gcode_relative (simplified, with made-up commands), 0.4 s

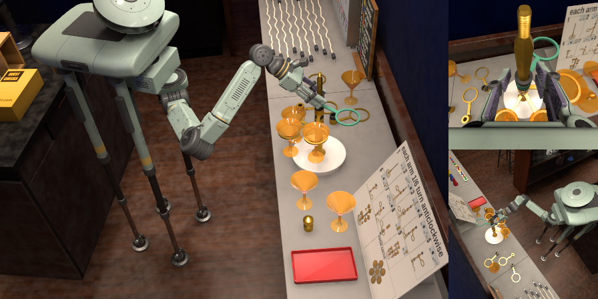R 814 -14 1151, 76 12 -64, 16 -99 0, 47. Base. Camera 1134 -1266 2209, -35 62 -70, 92 38 -12

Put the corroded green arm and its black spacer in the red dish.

G91 G1 X1.0 Y-0.1 Z-2.3
